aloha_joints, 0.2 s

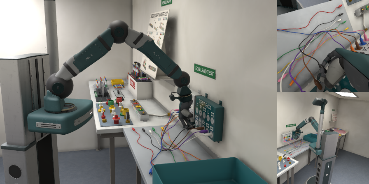R joints -21 42 90 35 -106, 624 175 121, 53 -42 -74, -35 69 -64, 1, tips 18 35 106, 19 56 108, 6 46 62. Torso joints 673. Base. Camera 652 -1091 575, -21 95 -22, 98 22 0
[-0.362, 0.735, 1.578, 0.602, -1.854, 0.01, 0.018, 0.035, 0.106, 0.019, 0.056, 0.108, 0.006, 0.046, 0.062, 0.673, 0.000, 0.000, 0.000]

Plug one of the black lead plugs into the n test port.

[-0.362, 0.752, 1.546, 0.615, -1.854, 0.00, 0.019, 0.043, 0.103, 0.021, 0.047, 0.103, 0.006, 0.046, 0.062, 0.673, 0.000, 0.000, 0.000]
